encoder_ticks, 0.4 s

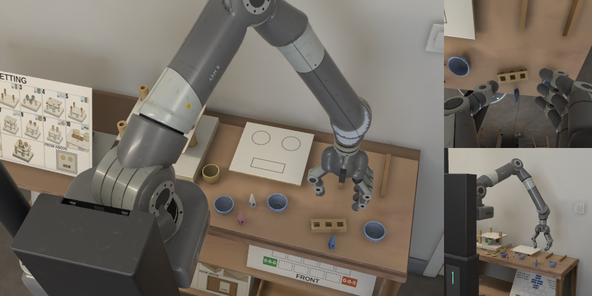R joints 18 57 -32 108 40 38 -4, 404 -361 146, -6 -1 -100, 2 -100 1, 71, tips 0 -49 176, 30 46 178, 0 46 178, -30 46 178. Torso joints 932. Camera -404 -336 1302, 60 21 -77, 25 -97 -7
2255,2697,1681,3271,2504,2476,2008,71,0,-49,176,30,46,178,0,46,178,-30,46,178,932

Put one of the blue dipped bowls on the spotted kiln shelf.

2422,2739,1742,3174,2465,2470,1825,72,0,-49,176,30,47,178,0,47,178,-30,47,178,932
